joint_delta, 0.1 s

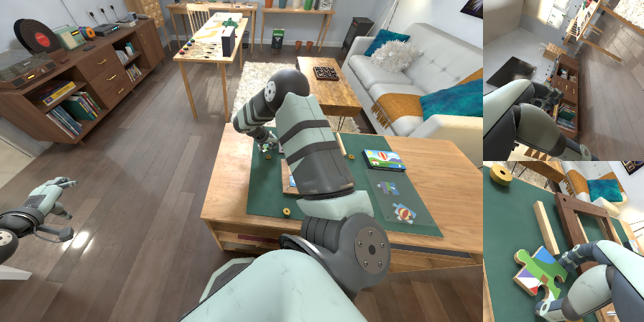R joints 119 18 7 88 55 -16 62, 484 -438 21, 0 -1 -100, -15 -99 1, 52, tips 13 6 105, 20 70 105, 6 71 105, -8 34 52. L joints 135 -10 -40 117 -59 34 -37, 558 262 161, 44 4 -90, -84 38 -39, 81, tips 13 10 103, 18 -89 104, 3 -89 105, -11 -90 102. Torso joints 675. Base. Head -34 52. Camera 117 -42 601, 51 -34 -79, -56 -83 0

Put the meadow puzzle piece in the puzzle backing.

R501500500500500499499485t501509500i500495500m500495500r500500498 L500500500500500500501500 B500500500
